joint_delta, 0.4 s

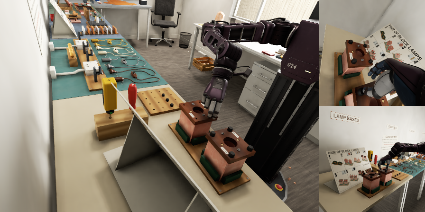R joints 83 36 -85 96 65 -60 35, 569 -51 153, -1 0 -100, 86 50 0, 28, tips 13 19 105, 20 60 105, 6 60 105, -8 34 56, -18 32 50. Torso joints 627. Base. Camera 1048 235 519, -53 -63 -57, -81 58 10

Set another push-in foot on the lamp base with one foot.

R520596502542553514440501t500499500i500500500m500500500r500500499l500500500 T499 B500500500
